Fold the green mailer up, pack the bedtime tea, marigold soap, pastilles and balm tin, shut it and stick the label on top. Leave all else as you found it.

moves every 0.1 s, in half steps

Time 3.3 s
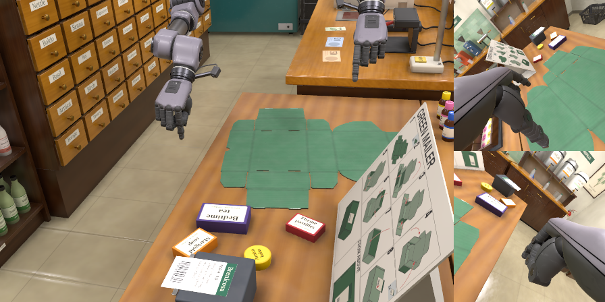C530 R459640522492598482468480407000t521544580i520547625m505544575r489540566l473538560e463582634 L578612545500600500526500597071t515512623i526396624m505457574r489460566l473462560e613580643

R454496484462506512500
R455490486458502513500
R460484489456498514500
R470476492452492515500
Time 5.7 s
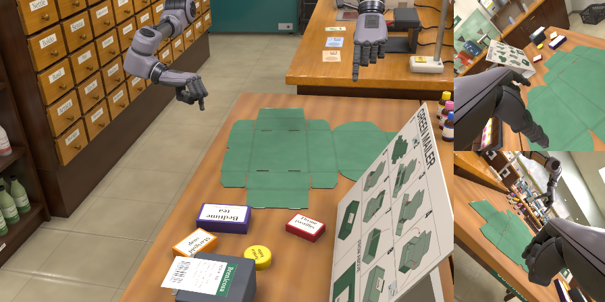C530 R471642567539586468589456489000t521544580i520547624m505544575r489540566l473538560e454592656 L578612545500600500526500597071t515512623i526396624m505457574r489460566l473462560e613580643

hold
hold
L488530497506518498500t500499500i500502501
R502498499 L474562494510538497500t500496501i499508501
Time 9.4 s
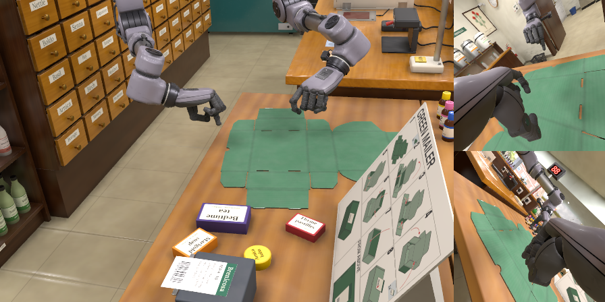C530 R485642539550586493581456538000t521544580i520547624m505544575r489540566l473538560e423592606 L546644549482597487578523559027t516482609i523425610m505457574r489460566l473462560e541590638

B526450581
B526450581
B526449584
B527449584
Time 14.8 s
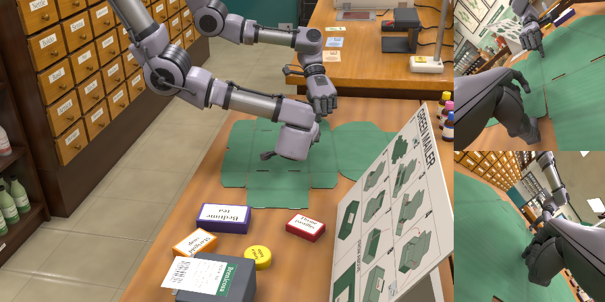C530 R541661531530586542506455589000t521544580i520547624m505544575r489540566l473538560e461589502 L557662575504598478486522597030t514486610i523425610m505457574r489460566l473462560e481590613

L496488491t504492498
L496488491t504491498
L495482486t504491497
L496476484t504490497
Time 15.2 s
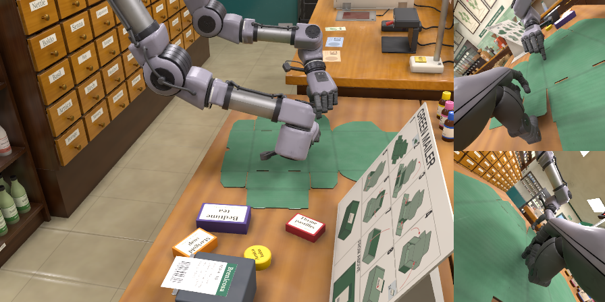C530 R541661531530586542506455589000t521544580i520546624m505544575r489540566l473538560e461589502 L558660575504598479486522597030t515485609i523425610m505457574r489460566l473462560e480590613

L496474478
L497474475t504491498
Ri500498499 L496484478
L496498484t502492499
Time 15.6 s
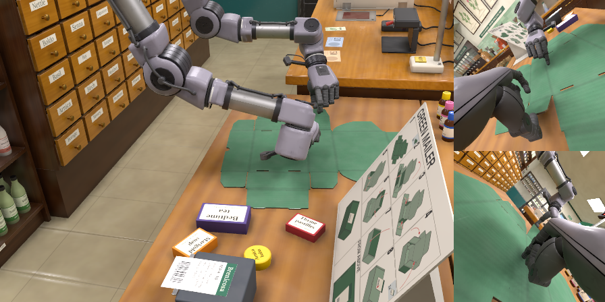C530 R541661531530586542506455589000t521544580i520546624m505544575r489540566l473538560e461589502 L558654573503598479486522597027t517483608i523425610m505457574r489460566l473462560e479591612

hold
Lt501492499
L495502486
L496490474496502501500
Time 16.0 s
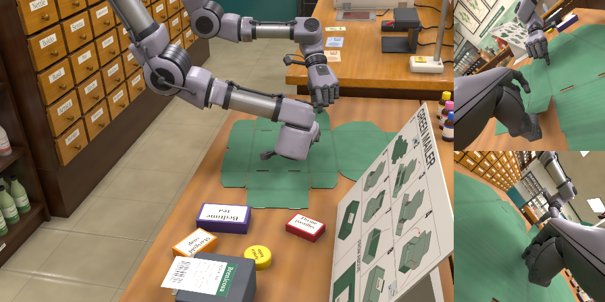C530 R541661531530586542506455589000t521544580i520545624m505544575r489540566l473538560e461589502 L558653573503598479487521597027t517483607i523425610m505457574r489460566l473462560e479591612

L494480460494506499500t500492500
L494476447492512499500
L492482441488520501500t499495501i500502500
Ri500500499 L493496436487526502500t498496501r500500499l500500499
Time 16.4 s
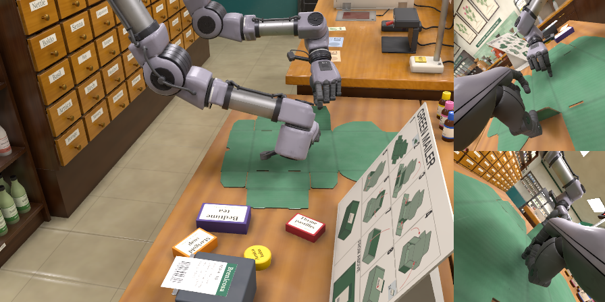C530 R541661531530586542506455589000t521544580i520546624m505544575r489540566l473538560e461589502 L557647563501596474498526596021t519477606i523426610m505457574r489460566l473462560e481590608

Ri500500499 L490514438486528501500t497496501i499506498m500500498r500500498l500500498
R496522498i500501500 L487528445486520501500t497493500i499512496m500500497r500500497l500500497
Ri500501500 L491528453484512502500t499491498i499513495m500500497r500500497
Ri500502500 L494528460486506501500t500495499i500505499m500500497r500500497l500500498
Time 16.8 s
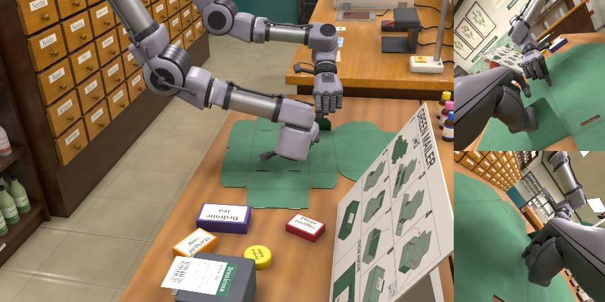C530 R541662530530586542506455589000t521544580i520547624m505544575r489540566l473538560e461589502 L555652551496593464511536593006t516469606i522438605m505457571r489460563l473462557e489586601

Ri500502500 L494536465487502502500i500500501m500500497r500500497l500500498
Ri500503500 L496536474490500503500t500501501i500499502m500500497
Ri500503500 L498528484493500500500t499506502i500496503m500500505r500500504l500500504
L503500500499500498500t499507503r500500505l500500504
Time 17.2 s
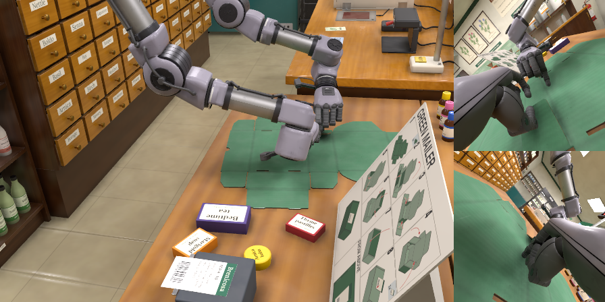C530 R541662530530586542506455589000t521544580i521548625m505544575r489540566l473538560e461589502 L555658545495590457511543590010t516471607i523435608m505457571r489460563l473463558e497581598

Ri500503500 L508474519507500500500i500498502m500500505
Ri500503500 L508464536512498499500
Ri500504501 L508468546513498498500t500499500i500501500
L505484548512498499500t500497499i500502499
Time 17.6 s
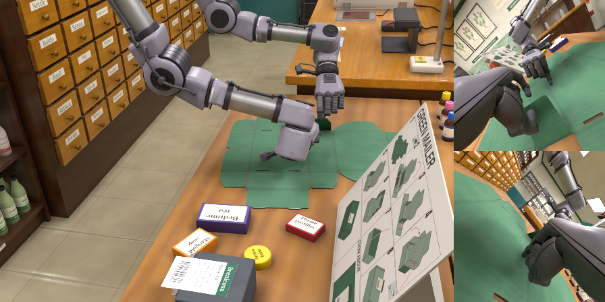C530 R541662530530586542506455589000t521544580i521549625m505544575r489540566l473538560e461589502 L557651553497594465510535593014t515474609i523435610m505457574r489460566l473462559e491585601

L506498545510496500500t501492497i500506497m500500498r500500498l500500498
L505506538507496500500m500500497r500500497
L505510531504496499500t501494498i500505498m500500497l500500497
Ri500504501 L504510519503500500500t500495499i500504499m500500497r500500497
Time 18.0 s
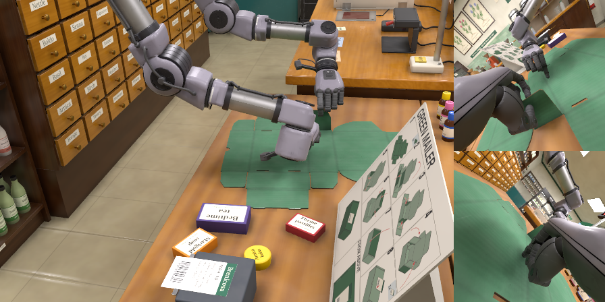C530 R541662530530586542506455589000t521544580i521549625m505544575r489540566l473538560e461589502 L558652561498595469508531595003t516467606i522441607m505457571r489460563l473462557e490586605

L501508509503502500500t499504502i500498503m500500503r500500503l500500502
Ri500505501 L502510503503504500500i500500503l500500503
L501512504i500502502
L499512506500504500500
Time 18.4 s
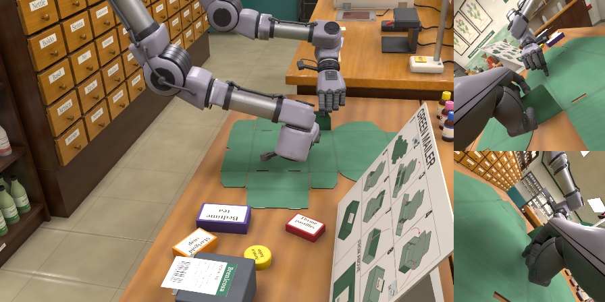C530 R541662530530586542506455589000t521544580i521550625m505544575r489540566l473538560e461589502 L560653561497595470510530595007t515471608i522441610m505456573r489460566l473462559e492585605

L496510505t500496500i500502499m500500501
L496510505t501488496i499509495m500500499r500500498l500500498
Lt503481492i499515490m500500497r500500497
Lt503481491i499517488m500500497r500500497l500500497
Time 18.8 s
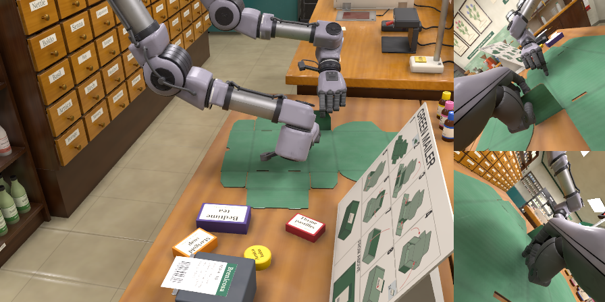C530 R541662530530586542506455589000t521544580i521550625m505544575r489540566l473538560e461589502 L560654561497595470511530595000t516462605i522445608m505456570r489460564l473462558e494584605

Lt502487494i499514490m500500497r500500497
Lt502486493i499516490m500500497r500500497l500500498
Ri500505501 Lm500500497l500500498
L491506501m500500497r500500497l500500498
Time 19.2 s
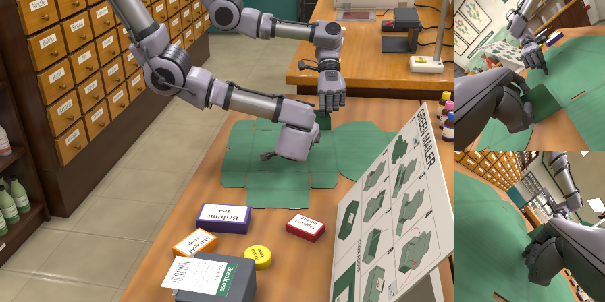C530 R541662530530586542506455589000t521544580i521549625m505544575r489540566l473538560e461589502 L560654562497596471510530595000t516461605i522445608m505456566r489460561l473462555e493584605

L484500502501502494500m500500497l500499498
Ri500505501 L472492503499502488500
L462490502497502485500t503486493m500499498r500499498l500499498
Ri500505501 L458492503497502482500
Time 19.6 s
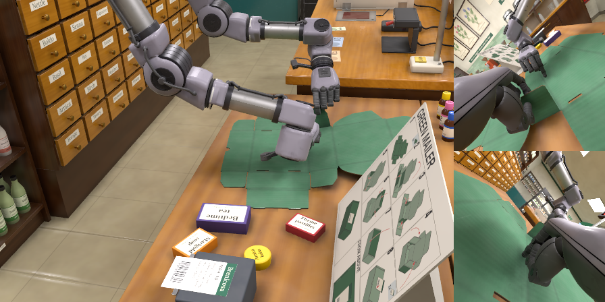C530 R541662530530586542506455589000t521544580i521550625m505544575r489540566l473538560e461589502 L556651562507595470513529595000t514461605i522446609m505455563r488459558l473461553e485589606

L454496504497502482500
Ri501506501 L451500503497502482500i499516488r500499498l500499499
L451504503496502484500
L449510505496502484500
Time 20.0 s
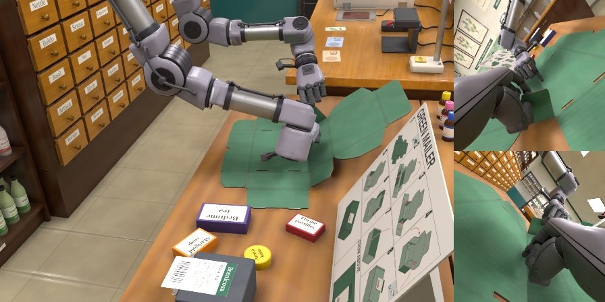C530 R541662530530586542506455589000t521544580i521550625m505544575r489540566l473538560e461589502 L550649563519593469517528594000t514460604i522445609m505455563r488458556l472460552e470593609

L456514504498502487500t505488496i499517487r500499500l500499499
L462516502499504488500
L474514501
L486512501
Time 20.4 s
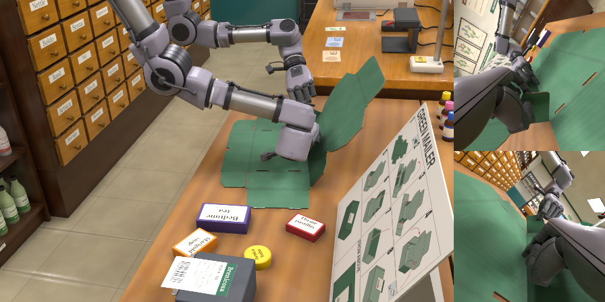C530 R541662530530586542506455589000t521544580i521550625m505544575r489540566l473538560e461589502 L544650563528590468520528594000t516460603i522445609m505455563r488457556l472460551e461595610

L504508499501502509500t502489498i499517486
L518506497502502516500
L526506496501502519500
L531508495502502520500
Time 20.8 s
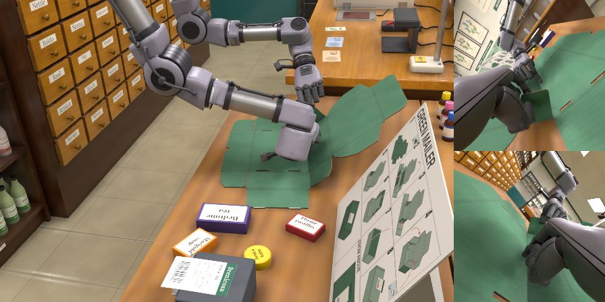C530 R541662530530586542506455589000t521544580i521550625m505544575r489540566l473538560e461589502 L550649563518593468517529594000t517461604i522445609m505455563r488457556l472460551e469594609

L526510496503502518500
L520510498503502515500t501490497i499513490
L507508500501502509500t500496498i500505497
L500504500t499500499i500500501
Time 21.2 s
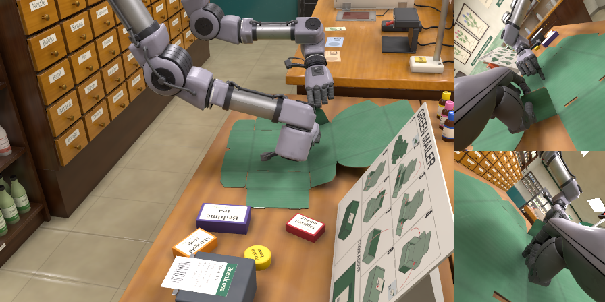C530 R541662530530586542506455589000t521544580i521550625m505544575r489540566l473538560e461589502 L554650562510595470515529595000t517462605i522445609m505455563r488457556l472460551e478591607

L497502500500500503500i500499500
L497500500t500501499i500499500
L500490500t500501500i500499499
R495518506 L497480502t500503501i500497500
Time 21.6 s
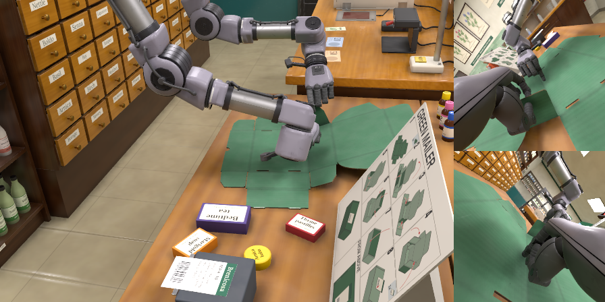C530 R541662530530586542506455589000t521544580i521551626m505544575r489540566l473538560e461589502 L554649562509595469514529595000t516463604i522444609m505455563r488457556l472460551e479591607

R495506506 L486466505500496503500t500508502i501491500m500501503r500501503l500501502
R497494507 L471456508496488505500t500512502i501488501m500500506r500501505l501502505
R502482503500504500500i500504501 L443456514494476509500t499513503i501487501m500500506r500501505l501503505
R510474497502510499500i500502500 L417458515489464513500t499514502i501488500m500500506r500501505l500502506
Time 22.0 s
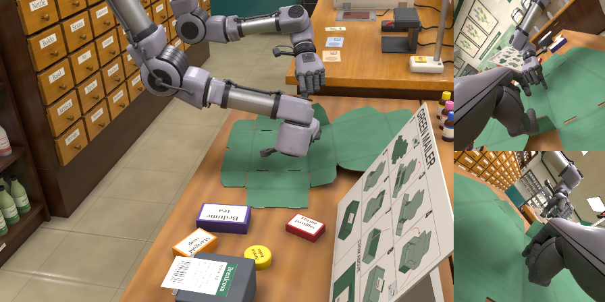C530 R541660530530586541507455589000t521544580i521551626m505544575r489540566l473538560e459590503 L547640564508594468504531595015t516474607i523432610m505455568r488458560l473462555e468594610

R520482493504520499500i500498499 L398468516487458512500i501492500m500501505r500501505
R530490491507530500500i500497499 L390476518485458511500t500505501m500501504r500501504l500500503
R535496490507532500500i500500501 L384486517484458504500
R532500489506528498500i500502501 L383498512484460499500r500501501
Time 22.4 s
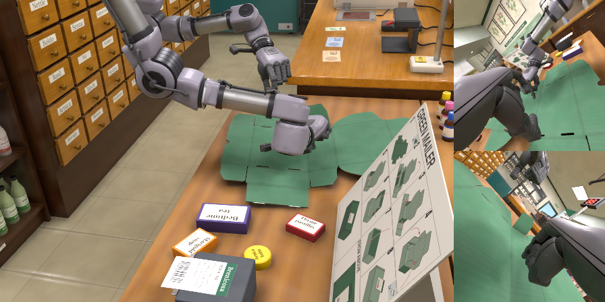C530 R548657528539584538526451583000t521544580i520547624m505544575r489540566l473538560e456591503 L521634567515591461469542586028t515483609i524424610m505456574r489459565l473463559e434594617

R521506492503520498500i500501500 L382508511483464497500m500500501
R511512495502512499500 L384514510483466497500
R504518499 L391526507484474504500
R502520499i500499500 L408534502483486507500
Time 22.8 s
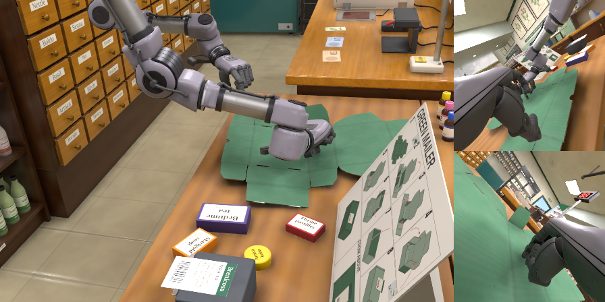C530 R551660527542583536532450580000t521544580i520547624m505544575r489540566l473538560e457591502 L497638568523586455451551571028t515483609i524424610m505456574r489460566l473463559e403581618

R503514500i500498499 L436530500486494508500
R501512502i500499500 L457524502490498507500
R500508500 L480514500
Ri500499500
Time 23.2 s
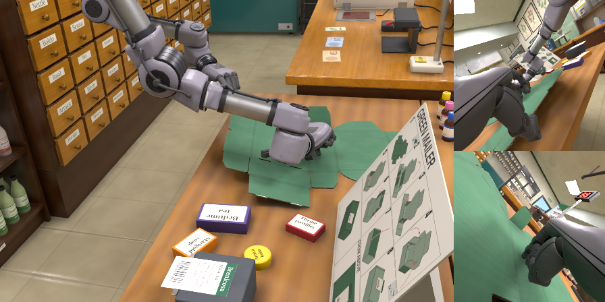C530 R551661527542583536532449580000t521544580i520547624m505544575r489540566l473538560e459590502 L489642568522584450448553567028t515483609i524424610m505456574r489460566l473463559e398577622

Ri500501500 L500500500
hold
L502504499
Ri500502501 L510522490
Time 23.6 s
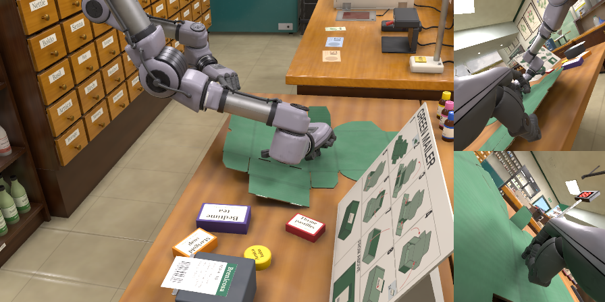C530 R551661527542583536532449580000t521544580i520546624m505544575r489540566l473538560e459590502 L489642568521584450448553567028t515483609i524424610m505456574r489460566l473463559e398577622

L520540483
R500504500500500500500 L526542474
R498500501 L531534471
R485488503500498500500 L531524471
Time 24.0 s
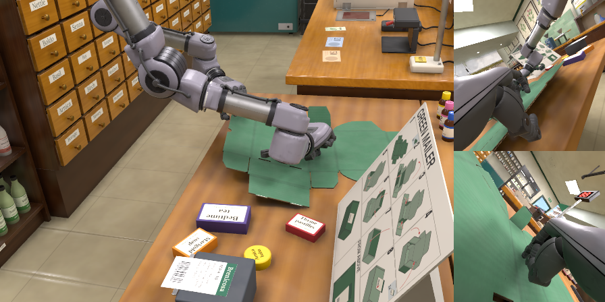C530 R551661527542583536532450580000t521544580i520547625m505544575r489540566l473538560e459590502 L494650563521584450448553567028t515483609i524424610m505456574r489460566l473463559e405583616

R470474509501492504500 L529514475
R451474513499478513500 L519506482
R440478516498466521500 L515504487
R440490516498462524500i500499500 L508508494
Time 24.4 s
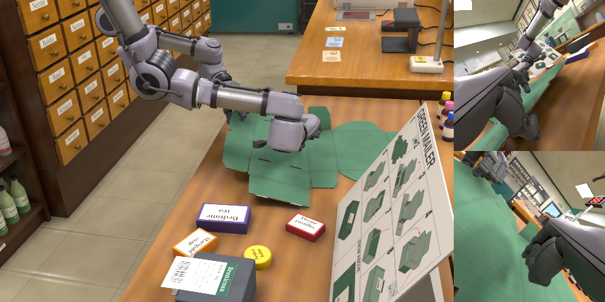C530 R539656530526587541522453586000t521544580i520548625m505544575r489540566l473538560e453592504 L499653558521584450448553567028t515483609i524424610m505456574r489460566l473463559e409585611

R444504515498466524500 L504510499
R464522511500478520500 L503510500
R480534507501490514500 L502512499
R490532503 L502512499
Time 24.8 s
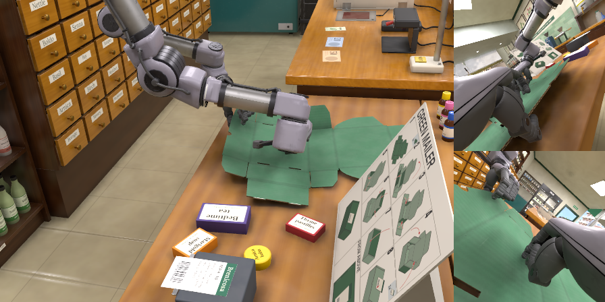C530 R532660532510590543515456588000t521544580i520547625m505544575r489540566l473538560e457591505 L500655558521584450448553567029t516484609i524424610m505456574r489460566l473463559e411586611

R487530502499500506500 L503506500
R485524503 L513490501t499498499
L524474500501502502500t499497499
R487518502 L535466497502506506500
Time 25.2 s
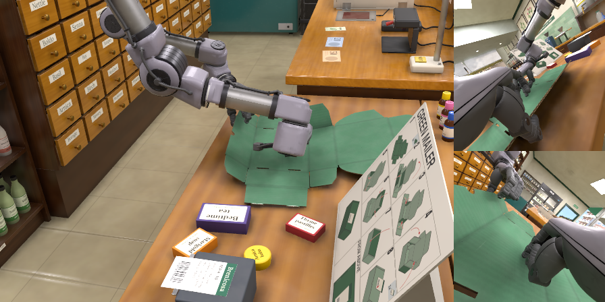C530 R532661532509590543516456588000t521544580i520548625m505544575r489540566l473538560e459590504 L503653558520584450448553568030t517485609i524424610m505456574r489460566l473463559e412587611

L546466492501508509500
L553474491504512512500t498496498
Ri500497499 L557482491503514515500t498495498
L557496491503514515500
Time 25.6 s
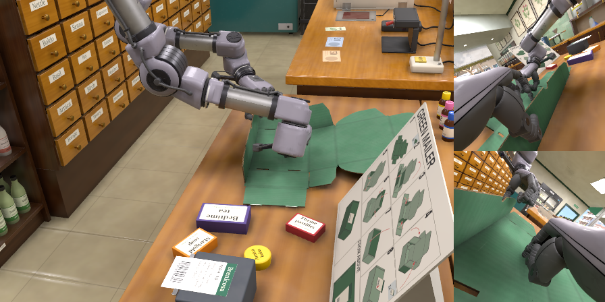C530 R532662532509590543516456588000t521544580i521549625m505544575r489540566l473538560e459590504 L514649556507586450450546573028t516484608i524424610m505456574r489460566l473463559e423591609

Ri500496498 L556508492505514514500t497495498
Ri500496498 L551518493505512511500
Ri500495498 L547526493503508508500
Ri500498499 L536528496t497498500
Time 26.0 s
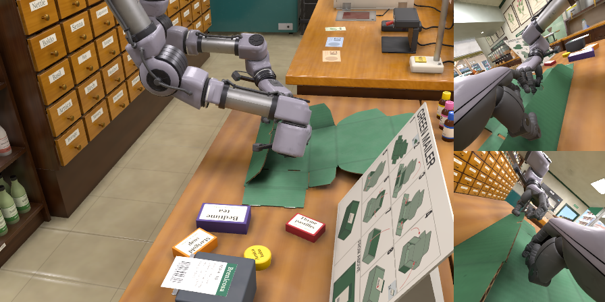C530 R532662532509590543516456588000t521544580i521550625m505544575r489540566l473538560e459590504 L522653555497588452452541577026t516481607i524424610m505456574r489460566l473463559e439595608

Ri500498500 L523524498
Ri500497499 L513518498
L503510498t493500501
Ri500496498 L480490500499498496500t491500502
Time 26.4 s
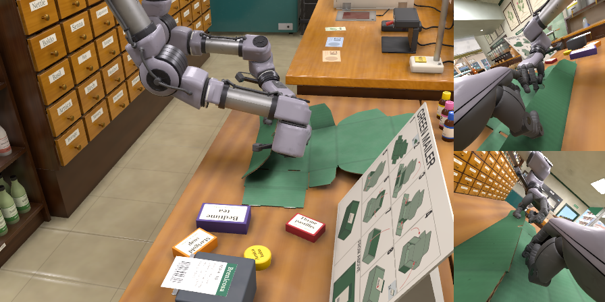C530 R532662532508590543516456588000t521544580i521550625m505544575r489540566l473538560e459590504 L524654555497588453451540578025t519480607i524424610m505456574r489460566l473463559e442595608

L454472508497496492500t490501502
R491512501 L433470526495492486500
Ri499492497 L427480545495490486500
Ri499492497 L445498557498502501500t499501500
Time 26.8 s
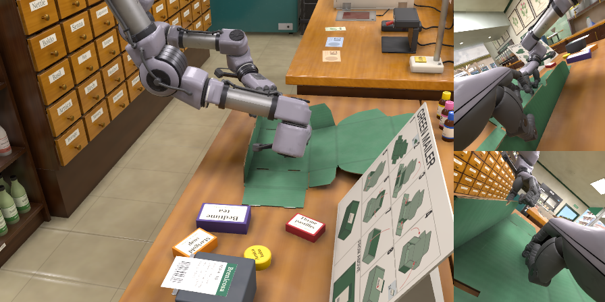C530 R532662532508590543516456588000t521544580i521550625m505544575r489540566l473538560e459590504 L511649561506587451450545574026t510481609i524424610m505456574r489460566l473463559e425592612

Ri499491497 L471508563502512513500t502501500
L492506540504510512500t504501500
Ri499491496 Lt504501500
L496502498498502501500t503501500
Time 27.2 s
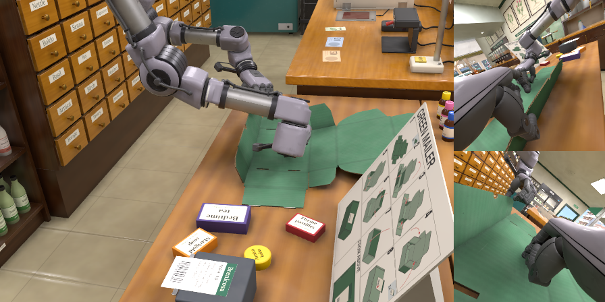C530 R531662533508590544516456588000t521544580i520548625m505544575r489540566l473538560e458590504 L509650568497588452452541578027t514482609i524424610m505456574r489460566l473463559e426591622

hold
L497500502
Ri499493497 L499502506501500502500
L509514533509496506500
